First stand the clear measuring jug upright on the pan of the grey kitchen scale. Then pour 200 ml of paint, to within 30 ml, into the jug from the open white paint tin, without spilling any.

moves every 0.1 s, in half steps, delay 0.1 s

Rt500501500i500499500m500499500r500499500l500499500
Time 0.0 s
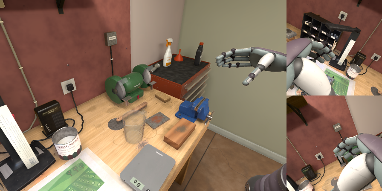C533 R573548365410542486476481595114t515476637i521609641m504609641r487610636l472611618e576536278 L486550258499555584600502500114t515524637i521391641m504391641r487390636l472389618e591541166

R497504507498500498500t500511502i500488500m500488500r500488500l501490503e508500497
R492514513493500495500e517498495
R482528529488500490500t500517502i500489500m500488500r500488500l500485501e519496503
R470540543481500485500t500514500i500488500m500488500r500488500l500488500
R459556559476498477500t500512500i500488500m500488500r500488500l500490499
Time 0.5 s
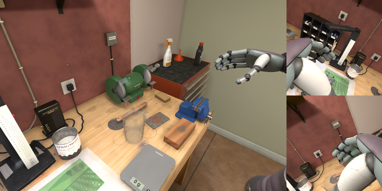C533 R571552368412545483475488596085t515494640i521594641m504594641r488594636l473593621e579536279 L486550258499555584600502500114t515524637i521391641m504391641r487390636l472389618e591541166

R448570571471498472500t500510500i500488500m500488500r500488500l500489500
R442580580469498470500t500511500i500488500m500488500r500488500l500488500
R436584583469498468500t500511500i500488500m500488500r500488500l500488500e510486565
R432584581471496468500t500508500i500489500m500489500r500490500l500495500
R427586580473494468500t500505500i500495500m500495500r500495500l500495500
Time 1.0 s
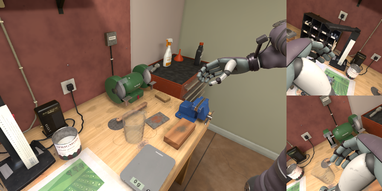C533 R559569384424557469473515595050t515510640i521574641m504575641r488575636l473577621e580533292 L486550258499555584600502500114t515524637i521391641m504391641r487390636l472389618e591541166

R425586576477494469500t500497500m500499500r500497500
R420586573482492473500t500509499i500492498m500496499
R415582568488490476500t499500500i500499500m500499500e522500579
R408580561495488479500t500502500m500499500e526502579
R401578554501486484500t500507499i500498500m500498500
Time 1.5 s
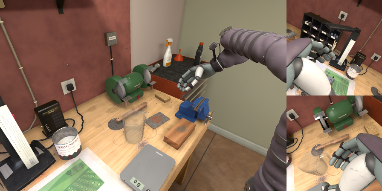C533 R543588398439566456471533590042t515513640i521570640m504571640r488572636l473575621e584532310 L486550258499555584600502500114t515524637i521391641m504391641r487390636l472389618e591541166

R396574547507486491500t500499500i500501500m500501500
R393572541510484496500m500501500
R390570535512486502500
R388568532515484506500
R385566530515486508500
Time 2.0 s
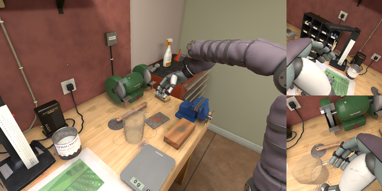C533 R518605408447570453460528587044t515513640i521571640m504572640r488572636l473574621e589535327 L486550258499555584600502500114t515524637i521391641m504391641r487390636l472389618e591541166

R385564528516486512500
R387562526516486514500
R394556521516488514500
R405550517516488512500
R425538514512492510500e506540566 L502498498
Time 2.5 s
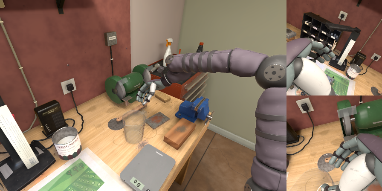C533 R496617413445571455450515585044t515512640i521571640m504572640r488572636l473574621e593543347 L486550259499555584600502500114t515524637i521391641m504391641r487390636l472389618e591541166

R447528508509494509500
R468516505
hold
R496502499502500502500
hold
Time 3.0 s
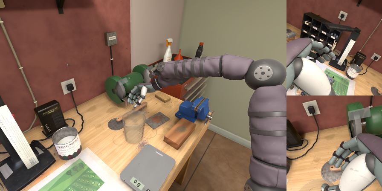C533 R490620415444570456447511584044t515512640i521571640m504572640r488572636l473574621e593548354 L486550259499555584600502500114t515524637i521391641m504391641r487390636l472389618e591541166

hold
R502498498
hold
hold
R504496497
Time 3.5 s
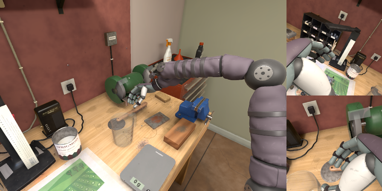C533 R490620415444570456447510584044t515512640i521571640m504572640r488572636l473574621e593548354 L486550259499555584600502500114t515524637i521391641m504391641r487390636l472389618e591541166

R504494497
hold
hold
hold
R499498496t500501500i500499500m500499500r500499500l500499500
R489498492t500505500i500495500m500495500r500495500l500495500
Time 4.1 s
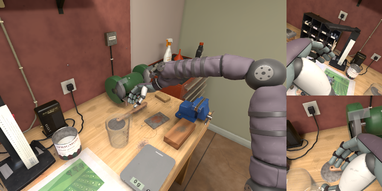C533 R490620415444570456447510584044t515513640i521571640m504572640r488572636l473574621e593547353 L486550259499555584600502500114t515524637i521391641m504391641r487390636l472389618e591541166

R474498486
R452498479t500505500i500495500m500495500r500495500l500495500
R435498472t500504500i500496500m500496500r500496500l500496500
R420500466i500498500m500499500
R418508464t501513497i500494498m500497499
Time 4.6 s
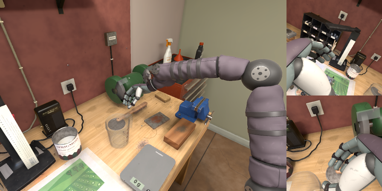C533 R478620410444570456447511584030t515520640i521564640m504565640r488565636l473567621e589549355 L486550259499555584600502500114t515524637i521391641m504391641r487390636l472389618e591541166

R428526467t500504500i500498500m500499500
R445546470t501509498i500494499m500496499
R462558476t500494501i500503501m500500501
R475560480
R483552484
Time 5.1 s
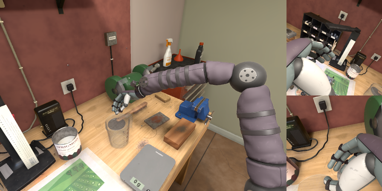C533 R468629405444570456447511584024t515523639i521562640m504563641r488564636l473567621e583552359 L486550259499555584600502500114t515524637i521391641m504391641r487390636l472389618e591541166

R490538487
R495522493
hold
hold
hold
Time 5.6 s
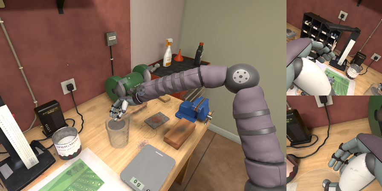C533 R466635404444570456447510584027t515521639i521563640m504563641r488564636l473567621e581554360 L486550259499555584600502500114t515524637i521391641m504391641r487390636l472389618e591541166

hold
Rt500504500i500496500m500494499r500495500l500495500
hold
Ri500496501m500495500r500495500l500495500
Rt500503500i500496500m500496500r500495500l500495500
Rt500503500i500495500m500496500r500495500l500495500
Ri500494499m500495500r500495500l500495500
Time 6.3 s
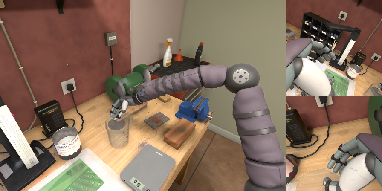C533 R466635404444570456447510584016t516525639i521558641m504556640r488557636l473560621e581554360 L486550259499555584600502500114t515524637i521391641m504391641r487390636l472389618e591541166

Rt499503500i500495500m500496500r500495500l500495500
Rt499503500i500495500m500496500r500495500l500495500
Rt500504500i500496500m500495500r500495500l500495500
Rt500504500i500495500m500495500r500495500l500495500
Rt500504500i500495500m500495500r500496500
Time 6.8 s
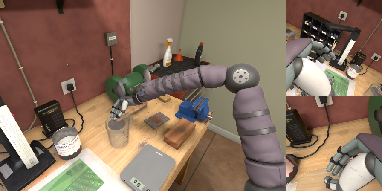C533 R466635404444570456447510584005t515530639i521550640m504549640r488549636l473552621e581554360 L486550259499555584600502500114t515524637i521391641m504391641r487390636l472389618e591541166

Ri500499500m500500499r500496500l500496500
Rt501512496i499495497m500499498
Rt503524491i498490494m500496497
Rt503529487i498485491m500493496
Rt503526489m501492496r501495498
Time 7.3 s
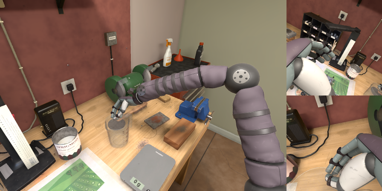C533 R466635404444571456447510584000t515536638i520547640m504548639r487545636l473547621e581554360 L486550259499555584600502500114t515524637i521391641m504391641r487390636l472389618e591541166

Rt503527489i498483492m501490496r501495497l500498500
hold
Rr501496498
Rt504528488i503483491r501497499
hold
